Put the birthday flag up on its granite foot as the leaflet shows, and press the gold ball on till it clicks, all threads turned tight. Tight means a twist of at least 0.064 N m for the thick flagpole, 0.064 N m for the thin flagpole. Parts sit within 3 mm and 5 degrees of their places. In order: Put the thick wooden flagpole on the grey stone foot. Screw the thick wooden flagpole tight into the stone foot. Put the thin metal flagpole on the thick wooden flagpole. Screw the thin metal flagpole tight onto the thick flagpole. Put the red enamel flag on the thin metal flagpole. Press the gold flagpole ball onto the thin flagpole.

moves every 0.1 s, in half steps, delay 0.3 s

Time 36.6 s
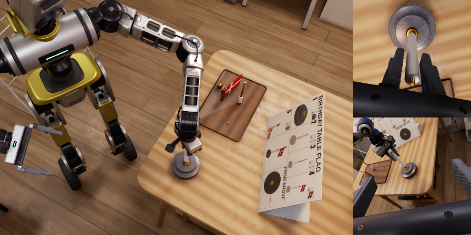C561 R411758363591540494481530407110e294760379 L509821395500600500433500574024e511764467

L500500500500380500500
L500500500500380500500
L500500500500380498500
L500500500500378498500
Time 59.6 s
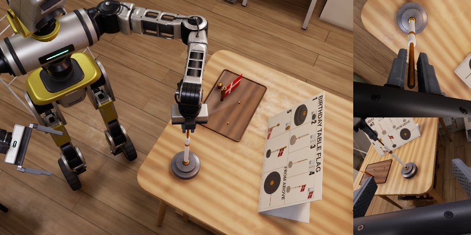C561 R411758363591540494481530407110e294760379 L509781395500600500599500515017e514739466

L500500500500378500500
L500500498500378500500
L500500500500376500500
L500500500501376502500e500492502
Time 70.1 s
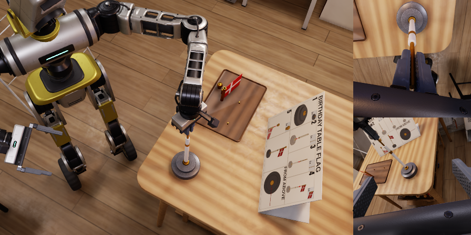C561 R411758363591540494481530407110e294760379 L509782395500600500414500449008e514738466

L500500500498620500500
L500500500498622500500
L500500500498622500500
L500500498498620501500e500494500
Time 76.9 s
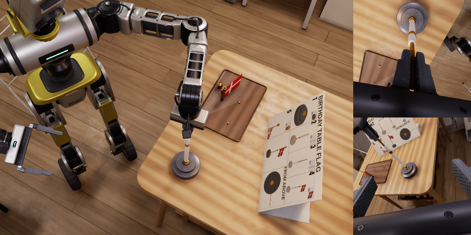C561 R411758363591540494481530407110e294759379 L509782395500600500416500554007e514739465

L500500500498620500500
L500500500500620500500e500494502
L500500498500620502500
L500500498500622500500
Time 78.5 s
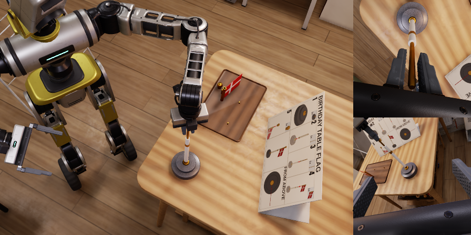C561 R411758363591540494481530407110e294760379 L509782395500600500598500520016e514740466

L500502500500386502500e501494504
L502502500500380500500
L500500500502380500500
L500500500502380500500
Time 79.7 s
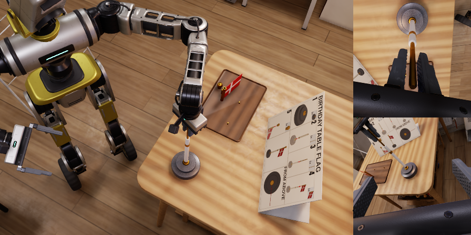C561 R411758363591540494481530407110e294760379 L509783395500600500420500560016e514740466

L500500500500380502500
L500500500500380502500
L500500500502380500500
L500500500502380500500e500494502
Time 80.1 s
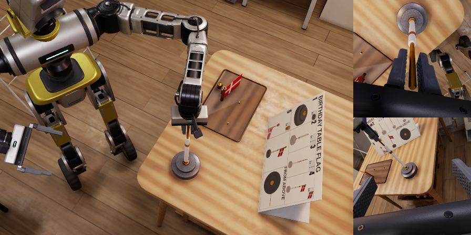C561 R411758363591540494481530407110e294760379 L509783394500600499403500476016e514739466

L500500500500378500500
L500498500500378500500
L500500500500380500500
L500500500500380502500
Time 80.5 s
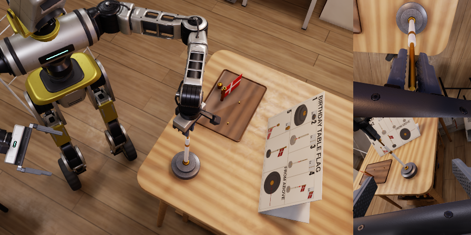C561 R411758363591540494481530407110e294760379 L509783395500600499458499409016e514738466

L500500500500380502500
L500500500502378500500e500496502
L500500500502378500500
L500500500500382500484
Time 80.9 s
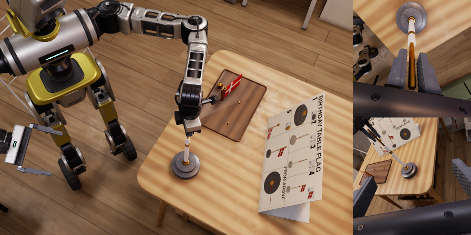C561 R411758363591540494481530407110e294760379 L509783395500600499543499410016e514739466

L500500500500420500500
L500500500500466500500
hold
L500500500500504500500
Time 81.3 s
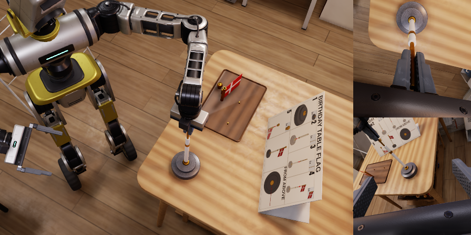C561 R411758363591540494481530407110e294760379 L509782395500600499594500466007e514738466

L500500500500540500500
L500502500500586500500
L500502500500614500500
L500502500500620500500e500494502
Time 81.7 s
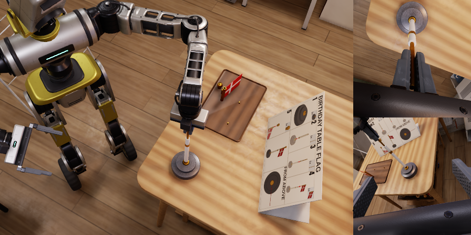C561 R411758363591540494481530407110e294760379 L509782395500600499591500459007e514738466

L500502500500620500500
L500502500498622500500
L500502500498622500500
L500502498498620500500
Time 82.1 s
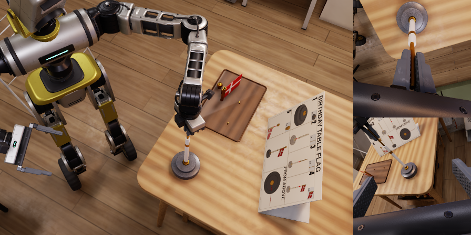C561 R411758363591540494481530407110e294760379 L509783395499600500529500404007e514738466

L500502498498620500500
L500502500498622500500
L500502500498622500500
L500502498498620500500
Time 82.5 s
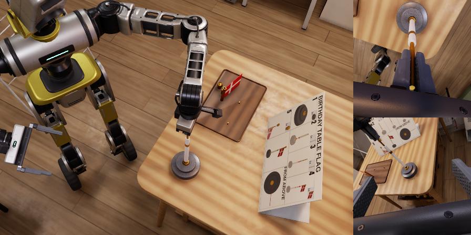C561 R411758363591540494481530407110e294760379 L509783395499600500444500417007e514739466

L500502498498620500500e501498504
L500502500498620500500
L500502500498620500500
L500502498498622500500
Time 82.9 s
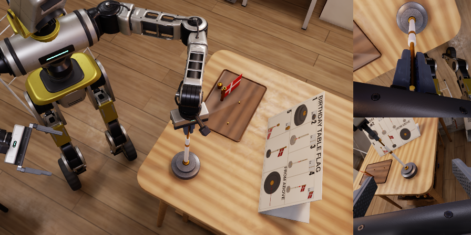C561 R411758363591540494481530407110e294760379 L509783395500600500400500491007e514739465

L500502498498622501500
L500502500498620501500
L500502500498620501500
L500502500500620500500
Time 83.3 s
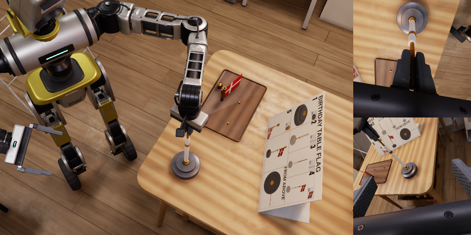C561 R411758363591540494481530407110e294760379 L509783395500600500430500572007e514739466

L500502498500622500500e500494502
L500502500500622502500
L502502500500620502500
L500502500498620500500
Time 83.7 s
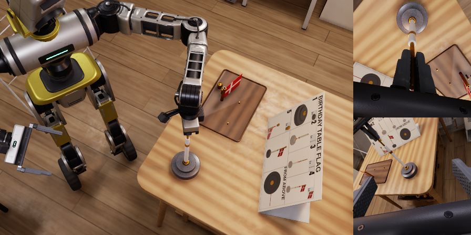C561 R411758363591540494481530407110e294760379 L509783395500600500511500599007e514739466

L500502500500620500500
L500502498500618500500
L500502498500582500500
L500502500500534500500
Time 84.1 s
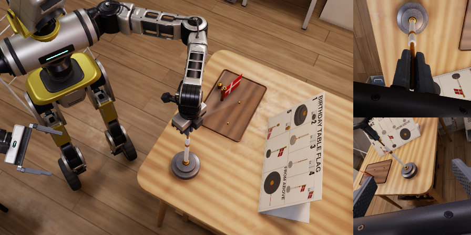C561 R411758363591540494481530407110e294760379 L509783395500600500584500554007e514740466

hold
hold
L500502500500500500510
L500502500500500500509
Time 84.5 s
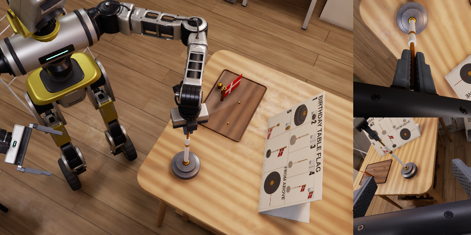C561 R411758363591540494481530407110e294760379 L509783395500600500598500521007e514740466

hold
hold
L500498500500482500500
L502500500500438500500
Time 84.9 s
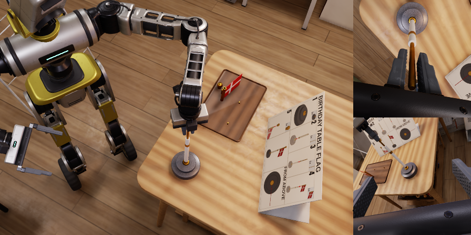C561 R411758363591540494481530407110e294760379 L509783395500600500598500521016e514740466

L500500498500402502500
L500500500500386502500
L500500500500384500500e500492500
L500500500500384500500
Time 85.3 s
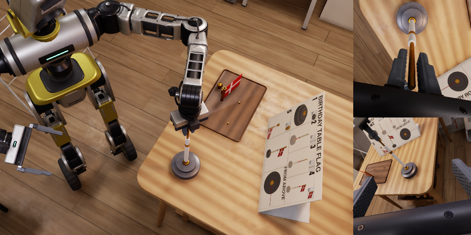C561 R411758363591540494481530407110e294760379 L509783395500600500582501557016e514740466

L500500500500384500500
L500500500500382500500
L500500500500382500500
L500500500500384502500
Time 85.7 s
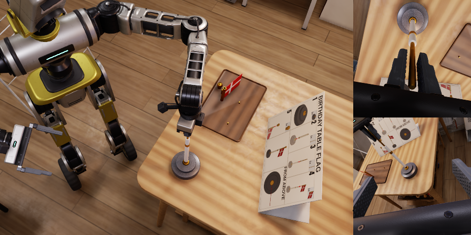C561 R411758363591540494481530407110e294760379 L509783394500600499511501599016e514739466

L500500500500384502500
L500500500502384500500
L500500500502384500500e500492502
L500500500500384500500
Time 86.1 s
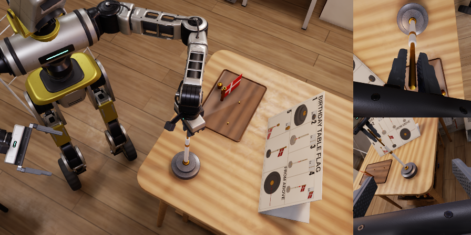C561 R411758363591540494481530407110e294760379 L509783394500600499432500573016e514740466

L500500500500384500500
L500500500500382500500
L500500500500382500500
L500500500500384502500
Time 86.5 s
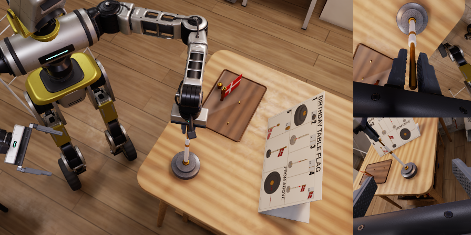C561 R411758363591540494481530407110e294760379 L509783395500600500400500497016e514739466

L500500500500384502500
L500500500500384500500
L500500500502384500500
L500500500502384500500e500494502
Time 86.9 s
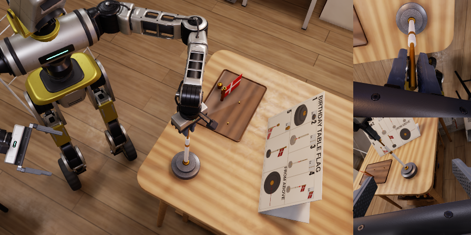C561 R411758363591540494481530407110e294760379 L509783394499600499437499422016e514739466

L500500500500400500484
L500498500500444500500
hold
hold
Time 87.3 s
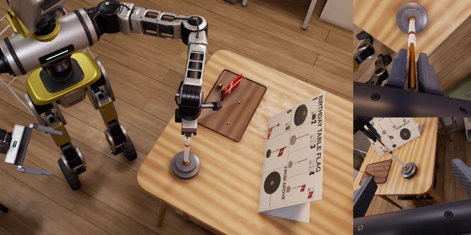C561 R411758363591540494481530407110e294760379 L509783394500600499513499401012e514738466

L500500500500518500500
L500500500500562500500
L500500500498600500500
L500500500498616500500
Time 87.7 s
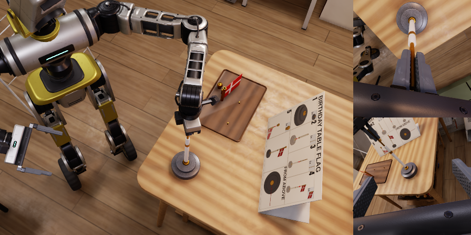C561 R411758363591540494481530407110e294760379 L509783395500600500516500401008e514738466

L500500500500618500500
L500500500500616500500
L500500500498616500500
L500500500498618500500e500494500
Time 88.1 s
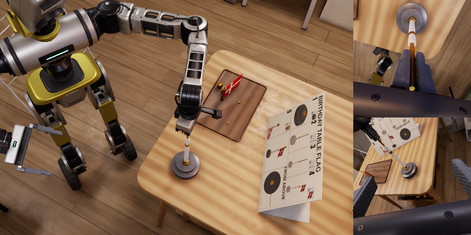C561 R411758363591540494481530407110e294760379 L509783395500600500441500419008e514739466

L500500500500618500500
L500500500498618500500
L500500500498618500500
L500500500498618500500
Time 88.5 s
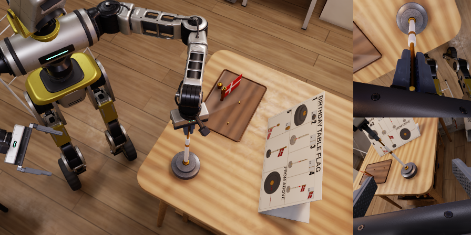C561 R411758363591540494481530407110e294760379 L509783394500600500400500492007e514739466

L500500500500616500500
L500500500500616500500
L502500500498618500500
L502500500498618500500
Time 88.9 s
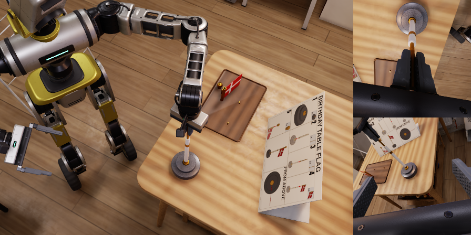C561 R411758363591540494481530407110e294760379 L509783395500600500429500570008e514739466

L500500498500618500500e500494502
L500500498500618500500
L500500500498618500500
L500502500498618500500
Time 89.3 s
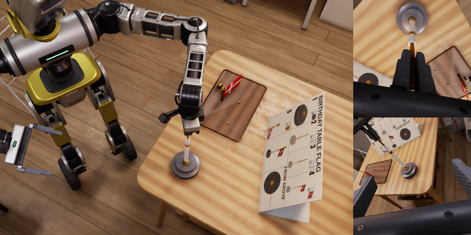C561 R411758363591540494481530407110e294760379 L509783395500600500507500600008e514739466

L500502500498618500500
L500502500498618500500
L500502500500600500500
L500502500500556500500
